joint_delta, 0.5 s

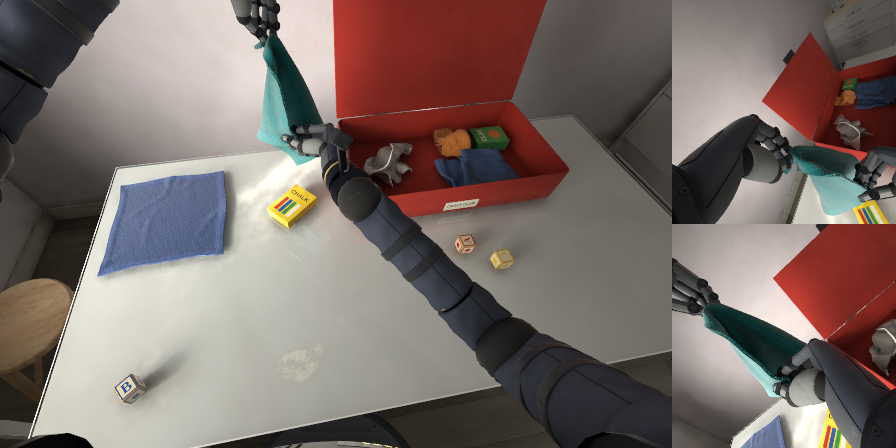R joints 30 7 -43 93 -13 -33 119, 638 89 256, 43 88 -18, 90 -44 4, 0, tips 17 38 125, 23 50 126, 3 48 125, -13 47 122, -27 49 109. L joints 87 31 -62 72 76 -66 5, 703 121 415, 15 -13 -98, -81 55 -20, 0, tips 16 -44 122, 22 -60 126, 4 -53 123, -13 -52 122, -28 -54 109. Torso joints 704. Base. Head 0 54. Camera 124 0 666, 59 0 -81, 0 -100 0

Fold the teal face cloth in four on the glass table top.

R553624434589638429414500t501525489i496484493m501493496r500500500l500500500 L475546499595477489594500t502484493i499514495m500501499r500500500l500499500 B500500500 E499500
